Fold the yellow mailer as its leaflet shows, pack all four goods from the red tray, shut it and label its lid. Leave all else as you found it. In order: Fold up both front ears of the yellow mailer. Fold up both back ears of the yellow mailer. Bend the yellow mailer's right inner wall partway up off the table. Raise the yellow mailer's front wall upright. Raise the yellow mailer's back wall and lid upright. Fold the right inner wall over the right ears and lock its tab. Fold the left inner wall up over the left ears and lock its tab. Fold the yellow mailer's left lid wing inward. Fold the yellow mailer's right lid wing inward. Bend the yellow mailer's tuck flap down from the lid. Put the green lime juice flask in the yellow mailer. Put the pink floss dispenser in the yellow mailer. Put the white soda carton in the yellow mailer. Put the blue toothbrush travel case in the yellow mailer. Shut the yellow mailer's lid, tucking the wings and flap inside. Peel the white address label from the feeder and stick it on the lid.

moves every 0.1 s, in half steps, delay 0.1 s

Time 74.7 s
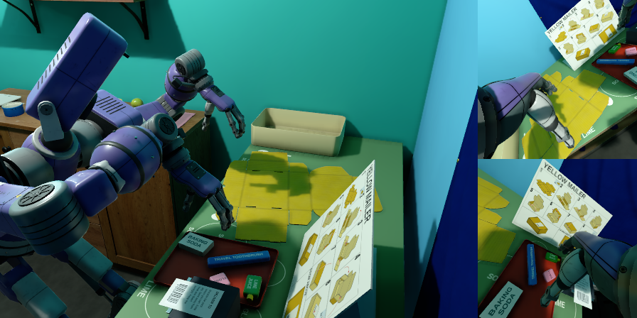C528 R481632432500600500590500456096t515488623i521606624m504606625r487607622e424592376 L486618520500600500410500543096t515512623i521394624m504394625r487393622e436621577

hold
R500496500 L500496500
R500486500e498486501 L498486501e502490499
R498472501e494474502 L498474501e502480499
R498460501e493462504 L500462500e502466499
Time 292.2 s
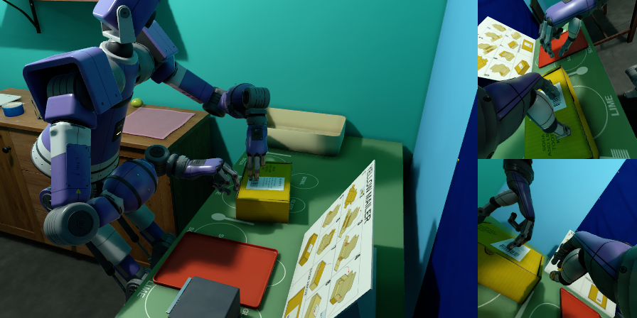C528 R494645480563577490576436488013t515532624i523560625m506561625r490540566e406631423 L510650516500599517498483599070t515496625i524410626m506410625r490460566e479621593

L500516500
hold
hold
R504492475501490507500t500497500i500505500m500504500 L500484503m500498501
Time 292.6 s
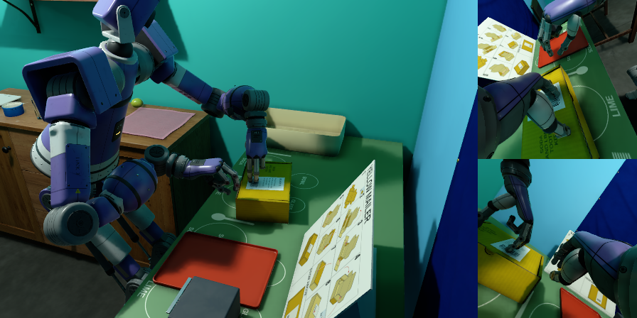C528 R494645480563577490576436488013t515532624i523560625m506561625r490540566e406631423 L510651516500599515498485599069t515496625i524412626m506412625r490460566e479621593

R506484447502478514500t500491500i500510500m500509500 L501456507503498500500m500497501
R506480434502472514500t500486500i500515500m500514500 L510436526496490498500m500499500
R506480431503468516500t500488500m500512500 L515436553490480498500
R506478437503472519500 L520452578486472496500m500501500
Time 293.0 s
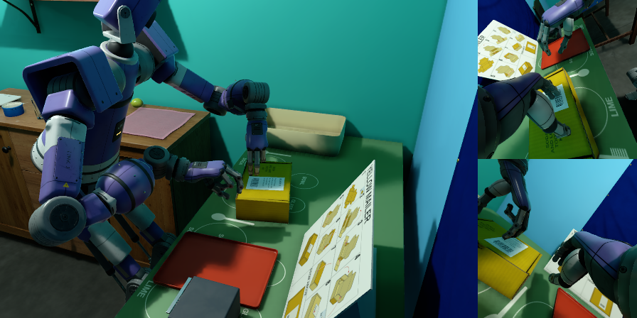C528 R495642469557582500582443500036t515522624i523573625m506573625r490540566e402611405 L512641520500599514493486599071t515496625i524410626m506410626r490460566e479617599

R505480442500480521500 L523470587483470496500
R504488465499488514500 L524476591482470497500
R501496489 L523478587483470496500
L521480585483470496500
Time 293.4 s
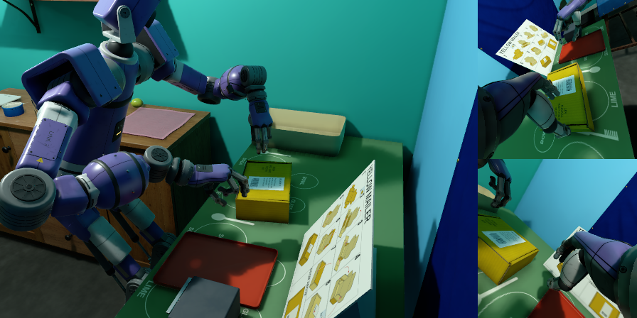C528 R496639460546588507588453511045t515517624i523576625m506577625r490540566e400598398 L516634538501600501471500596070t515496625i524410626m506411626r490460566e467612617

R500500500 L518484572485474495500
L513490545492484497500
L505496514497494500500
hold
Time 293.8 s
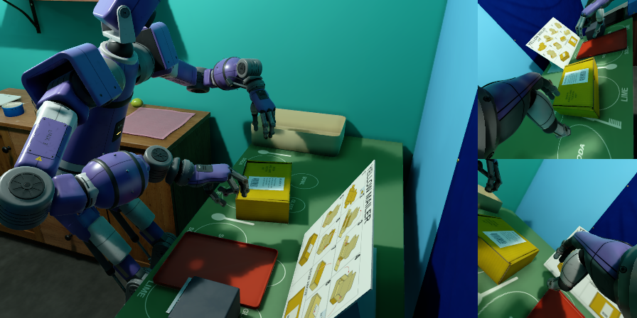C528 R496639460547588507588453511045t515517624i523576625m506577625r490540566e400598398 L520631550504600492456509590070t515496625i524410626m506411626r490460566e459608625

hold
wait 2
R498500501
hold
R498500501
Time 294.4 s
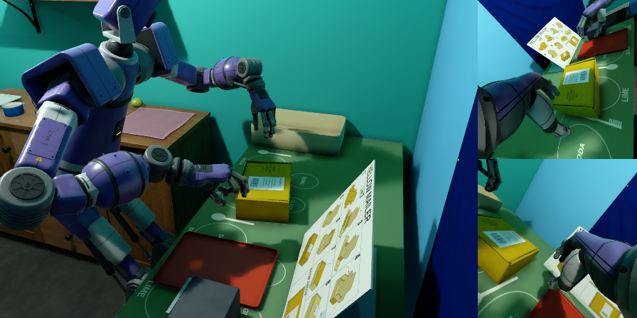C528 R495639460547588507588453511045t515517624i523576625m506577625r490540566e400598398 L520631550504600492456509589070t515496625i524410626m506411626r490460566e460608625

hold
hold
hold
hold
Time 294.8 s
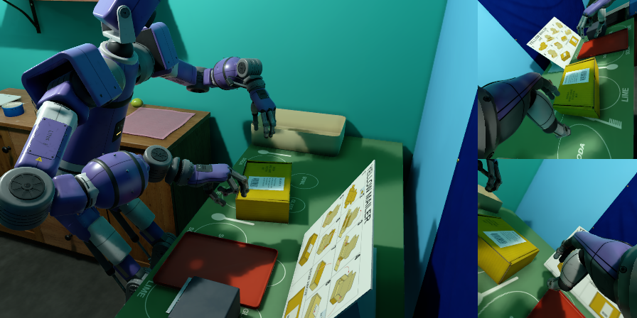C528 R495639460547588507588453511045t515517624i523576625m506577625r490540566e400598398 L520631550504600492456509589070t515496625i524410626m506411626r490460566e460608625

hold
hold
hold
hold
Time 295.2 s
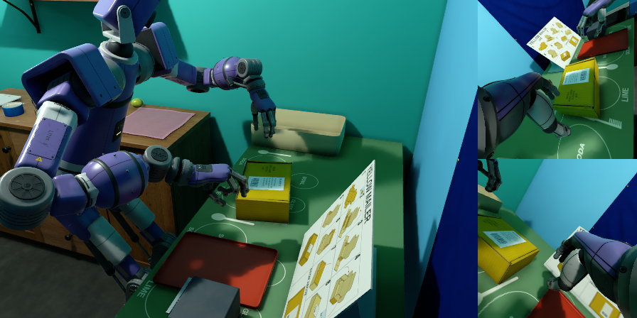C528 R495639460547588507588453511045t515517624i523576625m506577625r490540566e400598398 L520631550504600492456509589070t515496625i524410626m506411626r490460566e460608625

done
